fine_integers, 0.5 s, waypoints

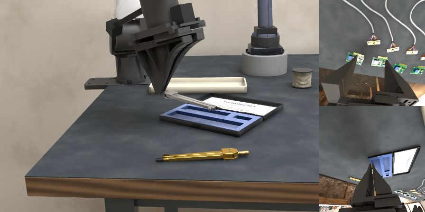R 319 -218 54, 16 22 -96, -81 59 0, 3. L 398 297 113, -5 4 -100, -2 100 4, 75. Camera 1017 -160 237, -95 -8 -29, -7 100 -4
31880,-21766,5389,-13051,25808,1814,342,39823,29684,11330,291,-30915,-639,7500

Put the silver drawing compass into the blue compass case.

32348,-19802,4162,-13632,25581,1851,0,39822,29684,11329,290,-30915,-639,7500
